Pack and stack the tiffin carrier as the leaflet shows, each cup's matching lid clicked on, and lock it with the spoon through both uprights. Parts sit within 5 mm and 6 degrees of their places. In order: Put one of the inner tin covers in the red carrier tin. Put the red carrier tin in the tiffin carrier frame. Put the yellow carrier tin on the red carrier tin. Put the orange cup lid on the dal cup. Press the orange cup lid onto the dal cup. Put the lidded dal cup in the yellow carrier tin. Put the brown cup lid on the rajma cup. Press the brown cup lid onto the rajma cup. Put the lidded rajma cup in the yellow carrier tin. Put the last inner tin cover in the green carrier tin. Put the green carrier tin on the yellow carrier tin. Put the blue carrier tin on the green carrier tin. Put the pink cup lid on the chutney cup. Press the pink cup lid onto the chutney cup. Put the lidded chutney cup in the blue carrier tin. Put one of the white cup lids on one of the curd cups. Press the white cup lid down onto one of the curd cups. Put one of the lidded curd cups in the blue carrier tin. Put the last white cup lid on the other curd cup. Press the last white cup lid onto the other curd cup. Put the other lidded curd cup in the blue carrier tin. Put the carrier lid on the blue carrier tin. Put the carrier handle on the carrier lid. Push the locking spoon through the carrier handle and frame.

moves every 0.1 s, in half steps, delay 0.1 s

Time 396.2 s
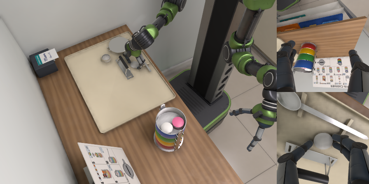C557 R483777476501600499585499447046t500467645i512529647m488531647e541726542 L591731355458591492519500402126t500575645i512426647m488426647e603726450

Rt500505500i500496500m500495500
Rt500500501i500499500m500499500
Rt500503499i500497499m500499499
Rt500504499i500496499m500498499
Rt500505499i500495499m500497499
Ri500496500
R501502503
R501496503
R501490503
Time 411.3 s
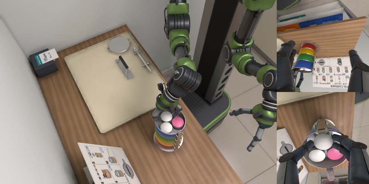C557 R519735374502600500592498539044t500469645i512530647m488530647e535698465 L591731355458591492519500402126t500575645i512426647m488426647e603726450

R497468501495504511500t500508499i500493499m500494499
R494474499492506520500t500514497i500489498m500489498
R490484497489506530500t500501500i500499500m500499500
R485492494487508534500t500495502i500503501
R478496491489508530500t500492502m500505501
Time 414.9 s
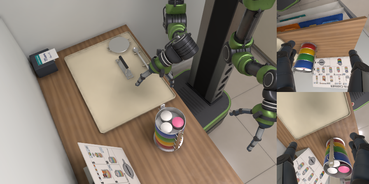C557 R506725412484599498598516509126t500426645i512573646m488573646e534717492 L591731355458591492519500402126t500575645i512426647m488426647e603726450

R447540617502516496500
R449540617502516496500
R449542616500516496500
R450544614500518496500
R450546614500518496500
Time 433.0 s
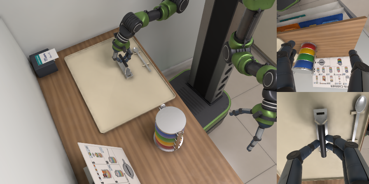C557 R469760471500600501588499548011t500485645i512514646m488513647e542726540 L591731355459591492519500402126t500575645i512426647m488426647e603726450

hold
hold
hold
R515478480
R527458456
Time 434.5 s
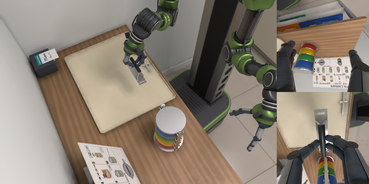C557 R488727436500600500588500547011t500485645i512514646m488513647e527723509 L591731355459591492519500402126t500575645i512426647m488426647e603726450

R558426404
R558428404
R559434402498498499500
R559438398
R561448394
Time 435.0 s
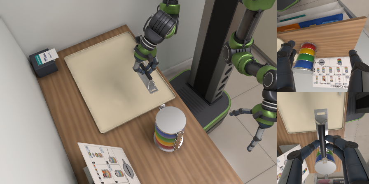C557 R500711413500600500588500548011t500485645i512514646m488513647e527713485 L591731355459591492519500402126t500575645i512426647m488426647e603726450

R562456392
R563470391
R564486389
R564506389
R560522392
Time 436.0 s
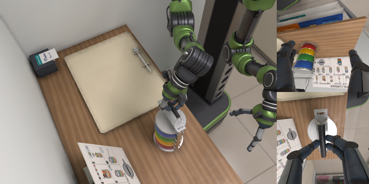C557 R524709369500600500588500548011t500485645i512514646m488513647e537688457 L591731355458591492519500402126t500575645i512426647m488426647e603726450

R500500504
hold
hold
hold
R500504500500498500500
R501508498502498501500
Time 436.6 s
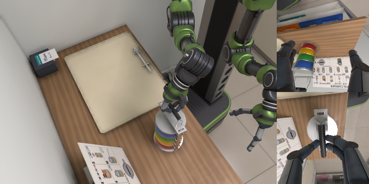C557 R524710368500600499588500548011t500485645i512514646m488513647e537688457 L591731355458591492519500402126t500575645i512426647m488426647e603726450

R500512500
R500510500
R499508502
hold
hold
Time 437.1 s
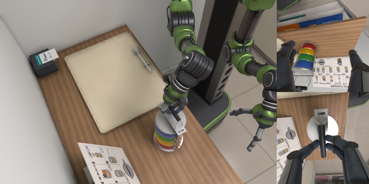C557 R524712368500600499587500549011t500485645i512513646m488513647e537688457 L591731355458591492519500402126t500575645i512426647m488426647e603726450

hold
R500506504
R499506506
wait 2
R501506503
R502506501
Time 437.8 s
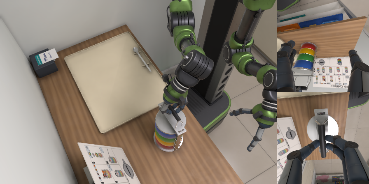C557 R524712368500600499587500549011t500485645i512513646m488513647e537688457 L592731355458591492519500402126t500575645i512426647m488426647e603726450

R503506499
hold
hold
hold
Ri500497500m500492497
hold
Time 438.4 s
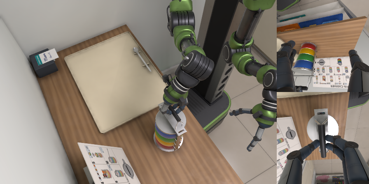C557 R524712367500600499587500549011t500485645i512514647m488513647e537688457 L591731355458591492519500402126t500575645i512426647m488426647e603726450

R500506504
R498506508
R497506510
R497506510t500506498i500495499
hold
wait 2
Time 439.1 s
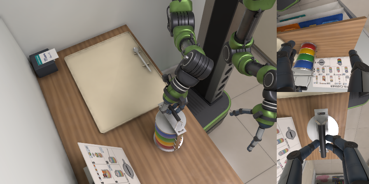C557 R524712368500600499587501549011t500485645i512514647m488513646e537689457 L592731355458591492519500402126t500575645i512426647m488426647e603726450

hold
hold
R501506503
R503506499
R504506497
R505506496
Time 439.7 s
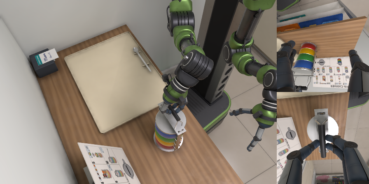C557 R524712368500600499587500549011t500485645i512514647m488512646e537688457 L591731355458591492519500402126t500575645i512426647m488426647e603726450

hold
hold
hold
hold
R502498505
R500494504
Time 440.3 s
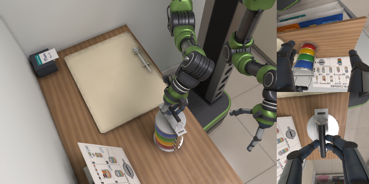C557 R524712367500600499587500549011t500485645i512514647m488512646e538687457 L591731355458591492519500402126t500575645i512426647m488426647e603726450

R498494508500498500500
R495496511500496500500
R495500513
R497502510
R499506506i500495497
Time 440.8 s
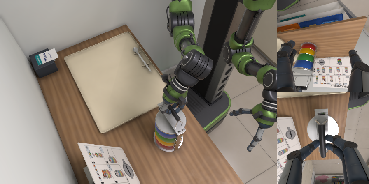C557 R524712368500600500586500550011t500484645i512514647m488512646e537689458 L591731355458591492519500402126t500575645i512426647m488426647e603726450

R499506502
hold
hold
hold
hold
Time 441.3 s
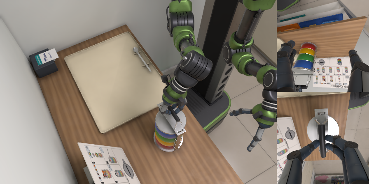C557 R523713368500600500586500550011t500484645i512514646m488512646e537689458 L591731355458591492519500402126t500575645i512426647m488426647e603726450

hold
R502498505
hold
R502498505
hold
R500498504
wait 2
R500506504
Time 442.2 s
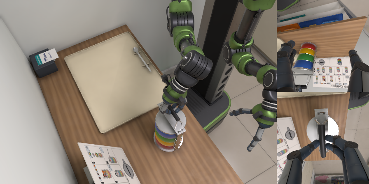C557 R524713369500600500586500550011t500484645i512514646m488512646e537689458 L591731355458591492519500402126t500575645i512426647m488426647e603726450

R500516504
R500524504
R501522503
R501514503
R501506503
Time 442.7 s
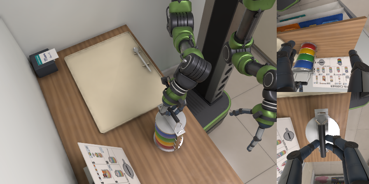C557 R524717369500600500586500550011t500484645i512514646m488512646e537691459 L591731355458591492519500402126t500575645i512426647m488426647e603726450

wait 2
Rt500503499i500498500m500496499
Rt500501500i500500501m500500501
Rt500498500i500502500m500502500
Rt500497500i500503500m500503500
Rt500496500i500504499m500504499
Rt500495500i500505500m500506500
Rm500506500
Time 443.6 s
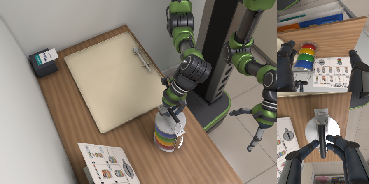C557 R524717369500600500586500550017t500481646i512516646m488515647e537691459 L591731355458591492519500402126t500575645i512426647m488426647e603726450

Rt500498500i500503500m500504500
hold
hold
R499488502
R498470504
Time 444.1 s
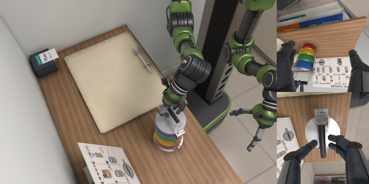C557 R524717369500600500586500550025t500478646i512521646m488521646e537691459 L591731355458591492519500402126t500575645i512426647m488426647e603726450

R495456513t500502499
R491454527501502498500t500507498i500496499m500495499
R481464551t500504500i500497500m500497500
R470478577t500504499i500497499m500496499
R462496600t500511496i500491497m500491497
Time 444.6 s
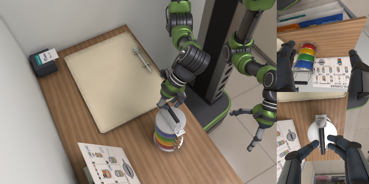C557 R521709376501600500587499550018t500483645i512518646m488518646e535694461 L591731355458591492519500402126t500575645i512426647m488426647e603726450

R458512616t500501500i500499500m500499500
R459526623503502499500t500506498i500495499m500495499
R462536627t500496502i500503502m500503502
R465544626t500495502
R465550624
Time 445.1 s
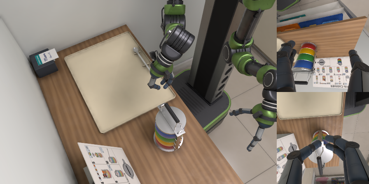C557 R513714399501600500587499549010t500487644i512514645m488514646e532707475 L591731355458591492519500402126t500575645i512426647m488426647e603726450

R468556623
R469560621
R472562620503500499500m500501500
R473564619
R474566617501502498500
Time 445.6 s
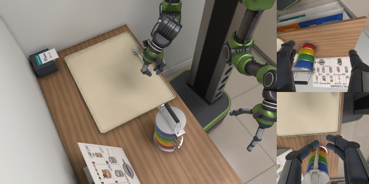C557 R506728427502600501587498549017t500482645i512516646m488516646e531722505 L591731355458591492519500402126t500575645i512426647m488426647e603726450

R475568615
R475568615
R475570613
R475570615
R475570615
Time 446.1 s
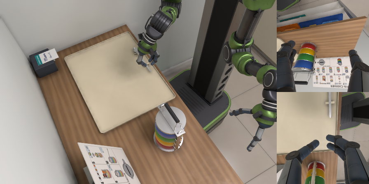C557 R501742450503600501588497548017t500482645i512516646m488517646e534726528 L591731355458591492519500402126t500575645i512426647m488426647e603726450

R475570615502502501500
R473570614
R471568613
R470564615500500500500
R470556606
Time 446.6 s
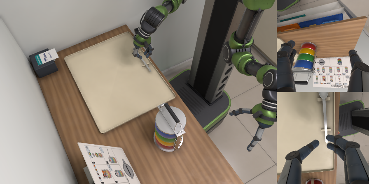C557 R495757475503600501588497547017t500482645i512516646m488517646e546723555 L591731355458591492519500402126t500575645i512426647m488426647e603726450

R472546594500502500500
R480532566
R488518537
hold
hold
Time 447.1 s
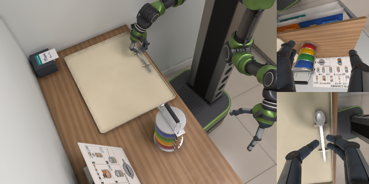C557 R491765490503600501588497547017t500482645i512516646m488517646e561718562 L592731355458591492519500402126t500575645i512426647m488426647e603726450

R501500503
hold
R501508503
R500526500
R500540500
R500544500500498500500
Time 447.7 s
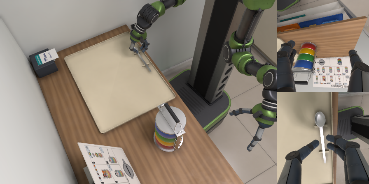C557 R491768491503600502588496547017t500482645i512516646m488517646e562717562 L591731355458591492519500402126t500575645i512426647m488426647e603726450

R500542500
R500538500
R500530500
hold
hold
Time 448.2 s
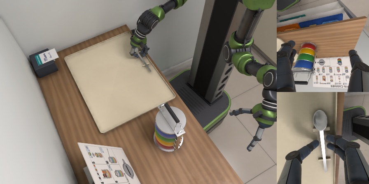C557 R491776490503600502588496548017t500482645i512516646m488517646e562717562 L591731355458591492519500402126t500575645i512426647m488426647e603726450

hold
Rt500504500i500497500m500496500
Rt500505500i500496500m500495500
Ri500496500
Rt500505500i500496500m500495500
Rt500505500i500496500m500495500
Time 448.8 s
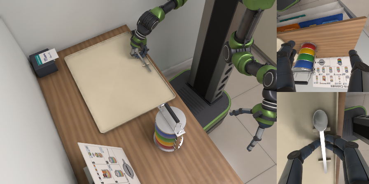C557 R491776490503600501588497548009t500486645i512513646m488513647e562717562 L591731355458591492519500402126t500575645i512426647m488426647e603726450

Rt500502500i500496500m500495500
Ri500499500m500499500
Rt500505498i500497499m500496498
Rt500509495i500494497m500493496
Rt500512495i500492497m500491496
Rt500511495
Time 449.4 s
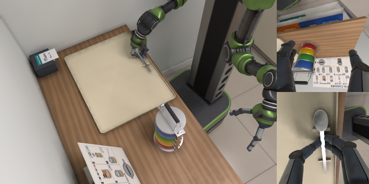C557 R491776490503600502588497548005t500489645i512511647m488510647e562717562 L591731355458591492519500402126t500575645i512426647m488426647e603726450

R500498500i500492497
R502496501
R506496492
R511496483
R516498474
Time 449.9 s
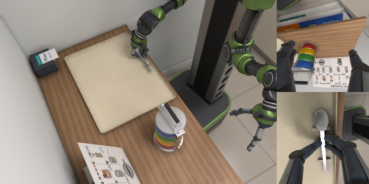C557 R492776489503600502588497548004t500489645i512511647m488510647e561718563 L591731355458591492519500402126t500575645i512426647m488426647e603726450

R514500473
R509502482
R505502491t500507497i500494497m500493497
Rt500502499i500498499m500498499
Rt500499500i500501500m500501500
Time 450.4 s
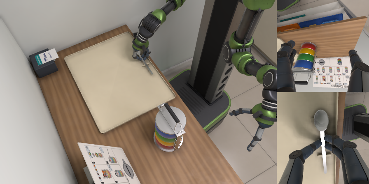C557 R493776485503600502588496548004t500489645i512511646m488510647e557718563 L591731355458591492519500402126t500575645i512426647m488426647e603726450

Rt500498500i500502500m500502500
Rt500497500i500504500m500503500
Rt500497500i500504500m500504500
Ri500503500m500503500
Rt500498500
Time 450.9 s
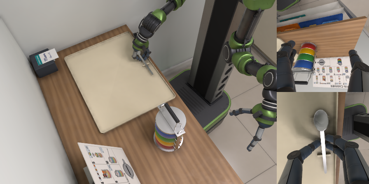C557 R494776485503600502588497548012t500485645i512515647m488514647e557718563 L591731355458591492519500402126t500575645i512426647m488426647e603726450

R500500504t500498500m500501500
R495500511
R490500520
R486500527
R485500528
R490500520
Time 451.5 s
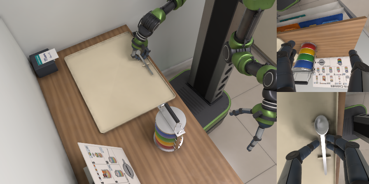C557 R492776488503600501588497548015t500483645i512516647m488516647e560718563 L591731355458591492519500402126t500575645i512426647m488426647e603726450

hold
hold
hold
Rt500504500i500495500m500495500
hold
Rt500504500i500495500m500495500
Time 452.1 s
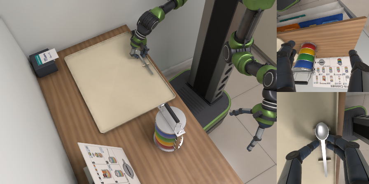C557 R491776490503600501588497548014t500484645i512516647m488515647e562717562 L591731355458591492519500402126t500575645i512426647m488426647e603726450

Rt500504500i500495500m500494500
Rt500499500i500495500m500494500
Rt500501500i500499500m500498500
Rt500504498i500497498m500496498
Rt500510496i500495497m500495496
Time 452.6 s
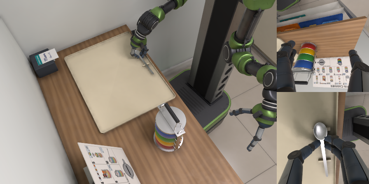C557 R491776490503600501588497548007t500486646i512510647m488510648e562717562 L591731355458591492519500402126t500575645i512426647m488426647e603726450

Rt500512495i500493497m500492496
hold
R501496503i500493497
R501494503
R501486503
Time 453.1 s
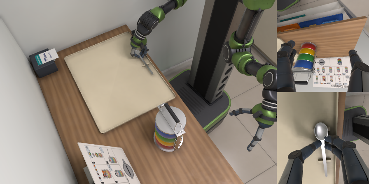C557 R491776490503600502588497548004t500488645i512510646m488510647e562717562 L591731355458591492519500402126t500575645i512426647m488426647e603726450

R500480500t500509496
R500470500
R500462500
R500466500
R500478500
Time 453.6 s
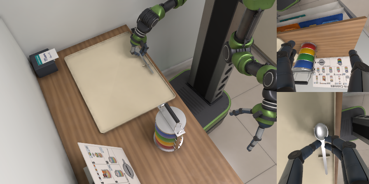C557 R491772490503600501588497548004t500488644i512510646m488510647e562717562 L591731355458591492519500402126t500575645i512426647m488426647e603726450

hold
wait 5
R500500500
hold
hold
R504486475
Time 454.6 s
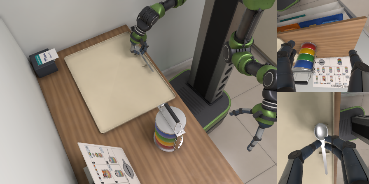C557 R491769490503600502588497548004t500488644i512510646m488510647e562718562 L591731355458591492519500402126t500575645i512426647m488426647e603726450

R505470446
R507454416498502499500
R508446401t500508497m500491496
R508440392
R510438388498500499500
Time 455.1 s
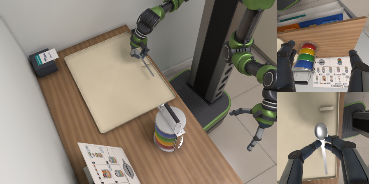C557 R492761476503600501588497547004t500488644i512510646m488510647e551722557 L591731355459591492519500402126t500575645i512426647m488426647e603726450

R510436388
R511434391496500498500
R511434391
R511434391496502498500
R511434391
